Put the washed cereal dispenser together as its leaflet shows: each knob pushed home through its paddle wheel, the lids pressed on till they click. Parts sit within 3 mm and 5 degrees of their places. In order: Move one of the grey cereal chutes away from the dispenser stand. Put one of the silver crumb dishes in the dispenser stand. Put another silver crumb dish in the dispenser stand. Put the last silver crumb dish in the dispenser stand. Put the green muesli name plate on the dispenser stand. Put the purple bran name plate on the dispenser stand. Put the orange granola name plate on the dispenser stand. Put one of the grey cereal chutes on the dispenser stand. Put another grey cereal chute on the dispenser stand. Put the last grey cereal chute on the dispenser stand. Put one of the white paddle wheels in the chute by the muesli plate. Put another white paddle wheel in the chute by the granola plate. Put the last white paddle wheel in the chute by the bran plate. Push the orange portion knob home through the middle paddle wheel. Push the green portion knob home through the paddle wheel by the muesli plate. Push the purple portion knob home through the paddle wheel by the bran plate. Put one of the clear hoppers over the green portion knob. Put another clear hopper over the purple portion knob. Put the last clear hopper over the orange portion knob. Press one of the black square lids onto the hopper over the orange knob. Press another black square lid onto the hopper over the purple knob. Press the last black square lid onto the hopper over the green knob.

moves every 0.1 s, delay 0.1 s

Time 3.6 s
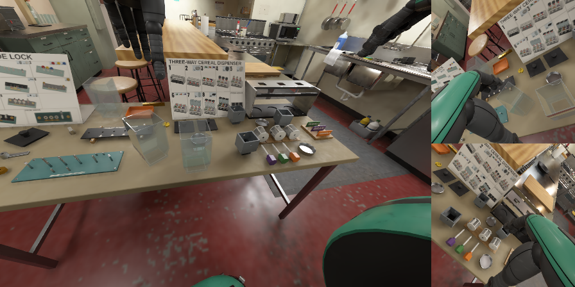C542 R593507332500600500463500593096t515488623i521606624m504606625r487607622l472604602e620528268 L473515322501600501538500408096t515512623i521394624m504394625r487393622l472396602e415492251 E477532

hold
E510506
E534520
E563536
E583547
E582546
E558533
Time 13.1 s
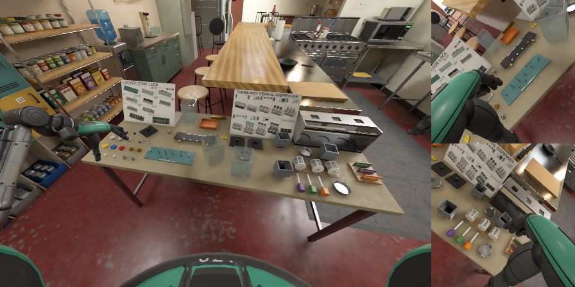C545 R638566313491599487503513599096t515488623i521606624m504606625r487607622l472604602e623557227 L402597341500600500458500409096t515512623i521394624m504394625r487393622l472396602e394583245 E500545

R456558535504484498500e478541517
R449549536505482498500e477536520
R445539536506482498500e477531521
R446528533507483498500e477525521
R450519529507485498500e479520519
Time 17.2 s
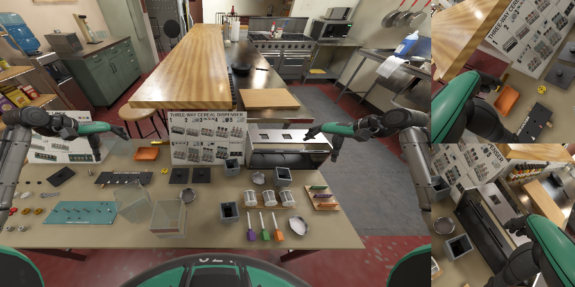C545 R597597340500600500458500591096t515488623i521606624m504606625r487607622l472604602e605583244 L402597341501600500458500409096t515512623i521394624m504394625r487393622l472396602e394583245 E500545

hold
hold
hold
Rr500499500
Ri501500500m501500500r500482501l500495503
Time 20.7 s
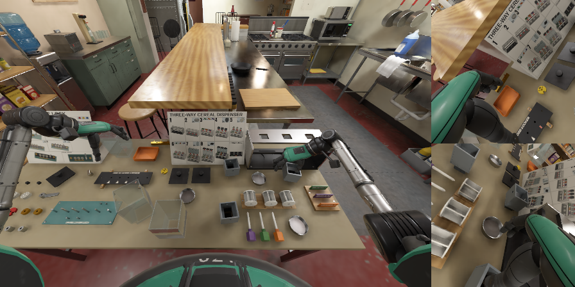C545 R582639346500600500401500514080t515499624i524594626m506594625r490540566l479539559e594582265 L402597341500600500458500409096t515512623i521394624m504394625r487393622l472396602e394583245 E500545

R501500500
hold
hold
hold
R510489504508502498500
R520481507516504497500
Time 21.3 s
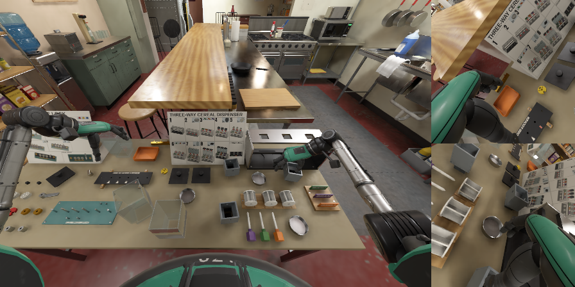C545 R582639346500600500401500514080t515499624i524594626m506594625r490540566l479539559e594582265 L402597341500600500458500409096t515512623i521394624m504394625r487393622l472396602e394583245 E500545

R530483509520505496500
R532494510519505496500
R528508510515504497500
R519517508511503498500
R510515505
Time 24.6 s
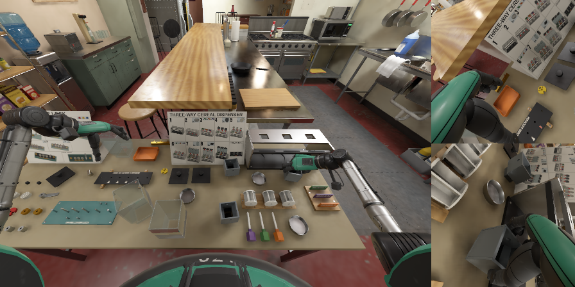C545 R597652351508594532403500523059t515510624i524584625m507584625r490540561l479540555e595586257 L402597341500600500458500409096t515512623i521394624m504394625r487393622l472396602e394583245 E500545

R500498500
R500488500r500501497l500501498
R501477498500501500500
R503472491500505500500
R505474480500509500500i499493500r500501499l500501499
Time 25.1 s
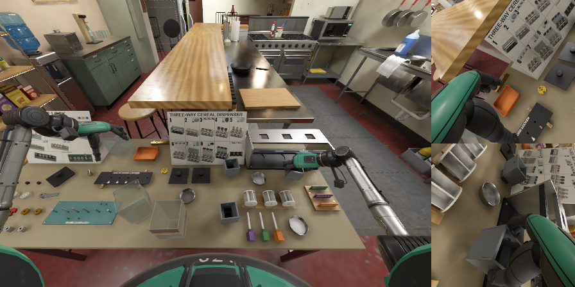C545 R597646351508594532403500524059t516510624i524584625m507584625r490541557l478541552e596586255 L402597341500600500458500409096t515512623i521394624m504394625r487393622l472396602e394583245 E500545

R508481469500513500500
R510487462500517500500
R511491460500518500500r499501499
R511491460500518501500e498503448
R511492460500518501500
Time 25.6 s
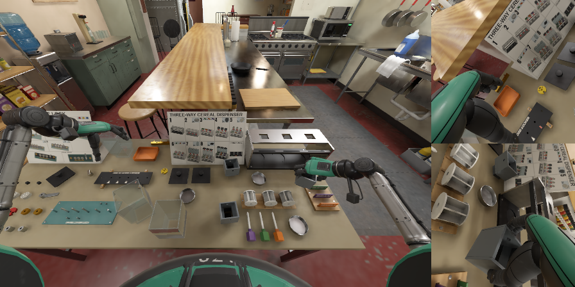C545 R602638334517594529413500549059t516510624i524584625m507584625r490542556l478542551e602587232 L402597341500600500458500409096t515512623i521394624m504394625r487393622l472396602e394583245 E500545

R511492460500519500500
R511492460500519500500
R512493460500519500500
R514496461500519500500
R516499463500518500500
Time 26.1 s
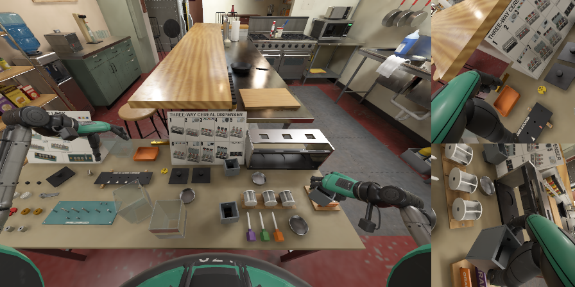C545 R609634313525594523434500575059t516510624i523584625m507584625r489542556l478542551e596587208 L402597341501600500458500409096t515512623i521394624m504394625r487393622l472396602e394583245 E500545

R519503465499518500500
R521506467499519500500
R524510468500519499500
R525513470500518499500
R521519476500515499500
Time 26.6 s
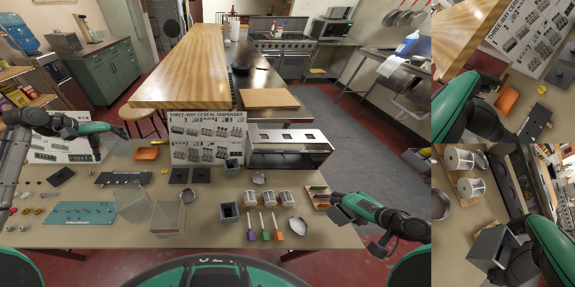C545 R620637295531594513462500593059t516510624i523584625m507584625r489542556l478542551e584586192 L402597341500600500458500409096t515512623i521394624m504394625r487393622l472396602e394583245 E500545

R515524483500511499500e483506497
R508526491e488506502
R503525497
R500518500500500500500
R499512500
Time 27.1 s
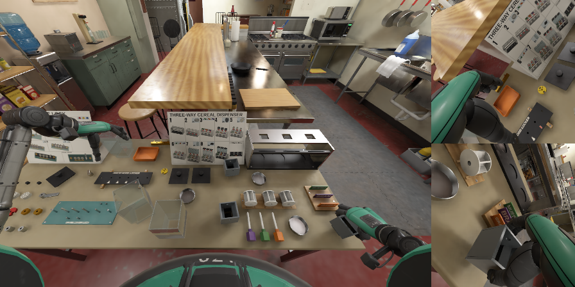C545 R625649288533594509474500597059t516510624i523584625m507584625r489542556l478542551e577589190 L402597341500600500458500409096t515512623i521394624m504394625r487393622l472396602e394583245 E500545

R500505500t499516499i500493500r500501500
R500501500
hold
hold
Rt500512499i500495500m499494499
Rt500504500i500498500m500498500
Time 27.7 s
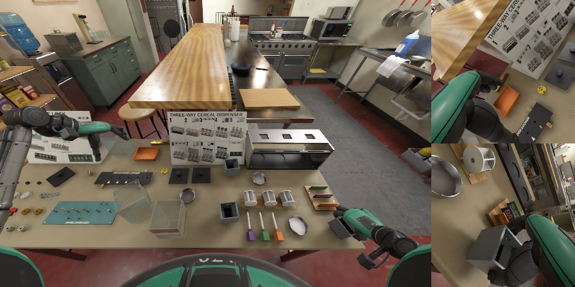C545 R625651288533594509475500597059t515510625i524584625m507584625r490543556l478542551e577589191 L402597341500600500458500409096t515512623i521394624m504394625r487393622l472396602e394583245 E500545

Rt500499500i500501500m500501500
Rt500499500i500501500m500501500
Rt500499500i500502500m500502500
Rt500498500i500503500m500502500
R500500500t500494500i500506500m500505500r500499501l500499501
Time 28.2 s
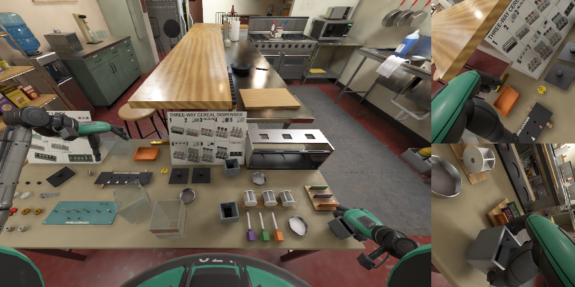C545 R625651288533594509474500597064t515507625i524586626m507586625r490543556l478542551e577589191 L402597341500600500458500409096t515512623i521394624m504394625r487393622l472396602e394583245 E500545

Rt500494500m500506500r500500503l500500503
Rr500499504l500499504
Rl501497504
Ri500501500r500497504l501498505
Rr500498504
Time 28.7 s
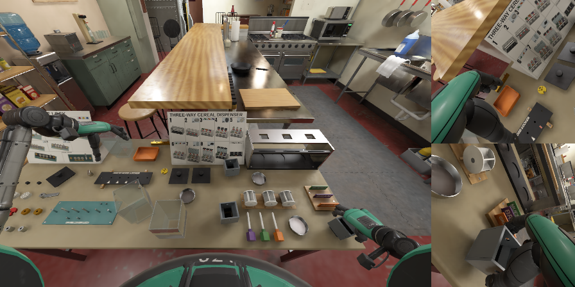C545 R625651288533594509474500597076t515501625i524592626m507592625r490542560l478539556e577589191 L402597341500600500458500409096t515512623i521394624m504394625r487393622l472396602e394583245 E500545

hold
Rr500500502l501500501
Rr500500502
R500497500l500500501
R499483500
R497468502500500501500t500498500i500503500m500503500
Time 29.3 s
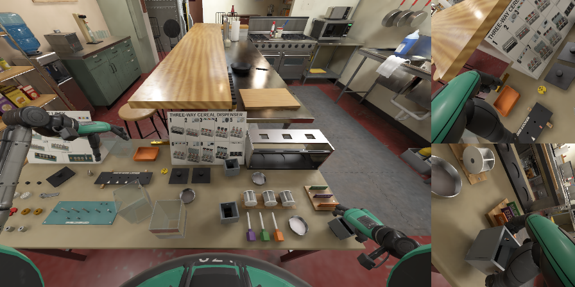C545 R625650288533594509474500597076t515501625i524592626m507592625r490540565l479539559e577589191 L402597341500600500458500409096t515512623i521394624m504394625r487393622l472396602e394583245 E500545

R488467511499501506500
R476477522498501512500m500502500
R467488532498502517500
R463495536498502519500
R462499538498502520500
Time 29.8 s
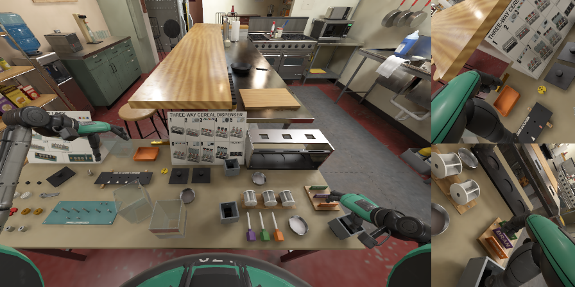C545 R614639298516599506477497597081t515499625i524595626m507595625r490540566l478539560e580590195 L402597341500600500458500409096t515512623i521394624m504394625r487393622l472396602e394583245 E500545

R461500537498502520500e500516535
R460500537498503520500
R460499537498503520500
R461499537498503520500
R461500537499502520500
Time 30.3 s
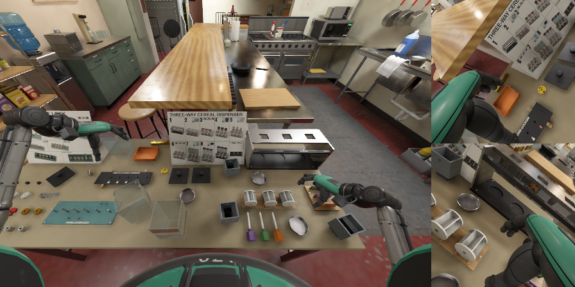C545 R593639317481598502483494598081t515499625i524595626m507595625r490540566l478539560e581597213 L402597341500600500458500409096t515512623i521394624m504394625r487393622l472396602e394583245 E500545

R461503536499502520500
R461505536498503520500
R462509535498503520500
R463514535499503519500
R465521533499503519500e489501532
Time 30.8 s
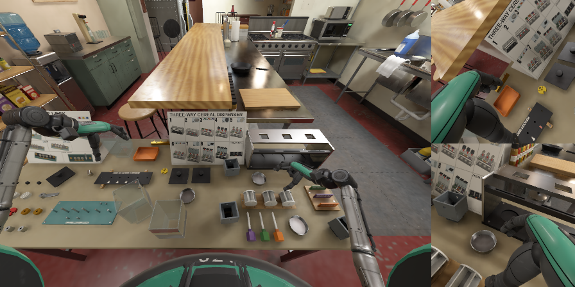C545 R571641336448585501489493599081t515499625i524595626m507595625r490540566l478539560e576601231 L402597341500600500458500409096t515512623i521394624m504394625r487393622l472396602e394583245 E500545

R468527530498503518500e492498531
R477532521499503514500e499496525
R486531513500502509500e500496519
R495521505500502503500
hold
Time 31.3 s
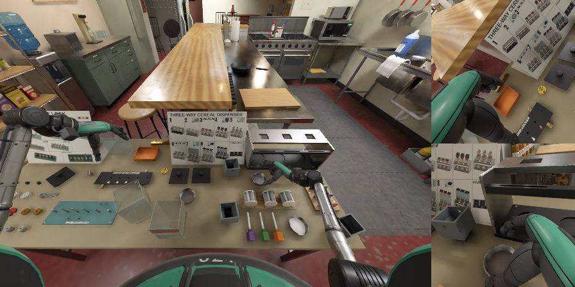C545 R558654348428570501494493600081t515499625i524595626m507595625r490540566l478539560e573600246 L402597341500600500458500409096t515512623i521394624m504394625r487393622l472396602e394583245 E500545

R501501499
R501500499500500500500
hold
hold
hold
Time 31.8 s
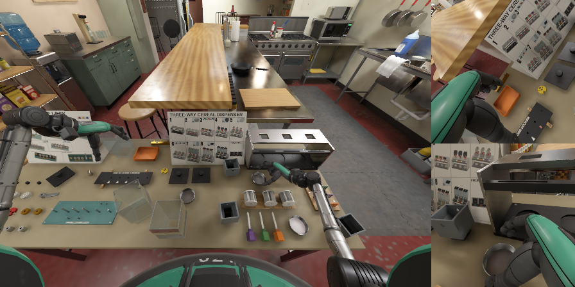C545 R558655348428570501495493600081t515499625i524595626m507595625r490540566l478539560e573600247 L402597341500600500458500409096t515512623i521394624m504394625r487393622l472396602e394583245 E500545

R500500500
R498501501
R495504502
R494509502499500501500
R497514501
R499517501
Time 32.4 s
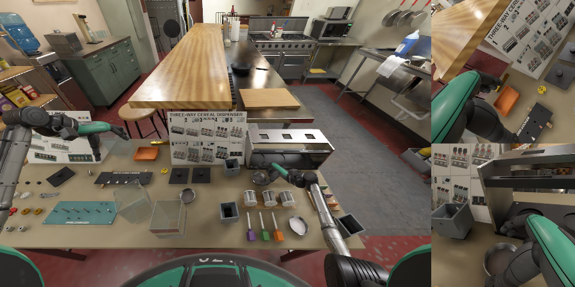C545 R556658348428569501495494600081t515499625i524595626m507595625r490540566l478539560e572600248 L402597341500600500458500409096t515512623i521394624m504394625r487393622l472396602e394583245 E500545

R500518500
R500514500
R501507500
hold
hold
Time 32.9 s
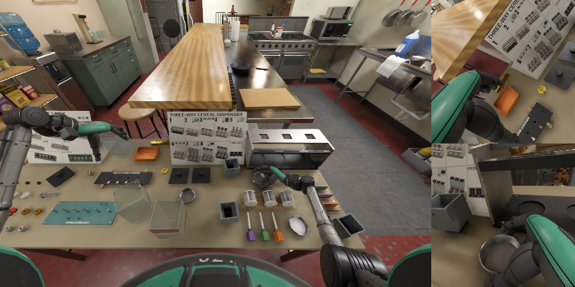C545 R556664349428569501495494600081t516499625i524595626m507595625r490540566l478539560e571599252 L402597341500600500458500409096t515512623i521394624m504394625r487393622l472396602e394583245 E500545

Rt499505500i499495500m500494500
Rt499510500i499490500m500489500
Rt499511500i500489500m500488500
Rt499510500i500491500m500495500
Rt500502500i500501500m499500500
Rt500506500i499499500m499498500r500501499l501500499
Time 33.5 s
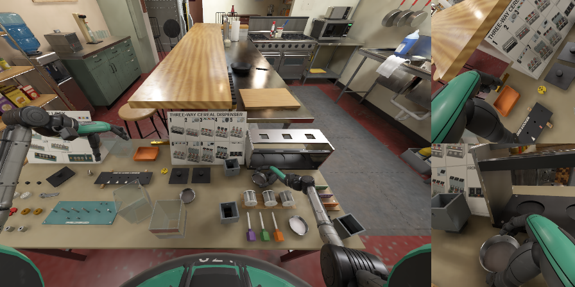C545 R556664348428569501495494600068t515505624i524588626m507586625r490540566l478539560e571599252 L402597341500600500458500409096t515512623i521394624m504394625r487393622l472396602e394583245 E500545

Rt500511500i499496500m500495499r500500497l501500497
Rt501512500r500500497
Rt501512500i500493500m500493499r500500497l501500497
Rr500500497
Rt500512500l501501498
Rr500500497l500500498
hold
Rr500501497l500500498e505499499
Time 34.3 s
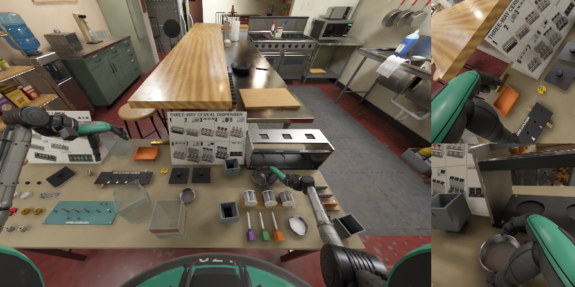C545 R556664348428569501495494600066t516506625i524587626m507586625r490540560l479540555e571599252 L402597341500600500458500409096t515512623i521394624m504394625r487393622l472396602e394583245 E500545

Re513497497
Re520495496
Rr500501499l500501499e522494497
Re522493499
Re521492500
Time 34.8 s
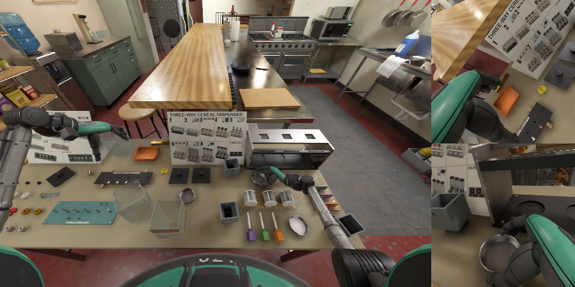C545 R556664349428569501495494600066t515506625i524587626m507586625r490541557l479540552e578597251 L402597341500600500458500409096t515512623i521394624m504394625r487393622l472396602e394583245 E500545

Rt501512500r499501499l500501499e520490501
Re519490503
R500492500
R500481500e519492491
R501473498500503500500
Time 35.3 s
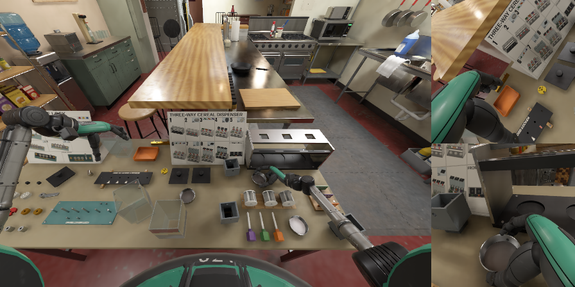C545 R556663348428569501495494600066t516506625i524587626m507586625r490542556l478542551e588593251 L402597341500600500458500409096t515512623i521394624m504394625r487393622l472396602e394583245 E500545

R502473495500508500500
R503479492500514500500
R504485491500517500500
R504490492500517500500
R502493492500515500500
